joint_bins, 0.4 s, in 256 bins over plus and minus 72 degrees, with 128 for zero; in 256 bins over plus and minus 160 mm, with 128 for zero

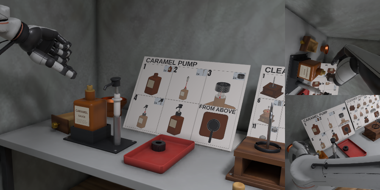R joints -31 -14 125 -83 51 12, 573 79 232, 39 -70 -60, 87 49 0, 22, tips 21 36 176, 22 96 178, 9 62 106, -14 58 93, -30 56 84. Torso joints 395. Camera -331 -547 400, 90 37 -22, 38 -92 2

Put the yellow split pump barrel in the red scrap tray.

139 130 133 123 114 138 42 128 128 128 128 128 128 128 128 128 128 128 128 128 128 128 128
